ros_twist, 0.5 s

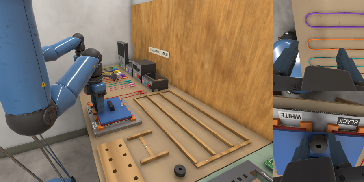R 333 -97 50, 0 0 -100, 24 97 0, 39. L 570 317 77, 0 0 -100, 76 -65 0, 76. Base. Camera -53 -600 405, 73 54 -42, 59 -81 -2

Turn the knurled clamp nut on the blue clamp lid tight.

right_twist: {linear: {x: 0.001, y: 0.000, z: 0.002}, angular: {x: 0.00, y: 0.00, z: 0.02}}
right_gripper: {position: 0.021}
left_twist: {linear: {x: 0.000, y: 0.000, z: 0.000}, angular: {x: 0.00, y: 0.00, z: 0.00}}
left_gripper: {position: 0.076}
cmd_vel: {linear: {x: 0.000, y: 0.000}, angular: {z: 0.000}}
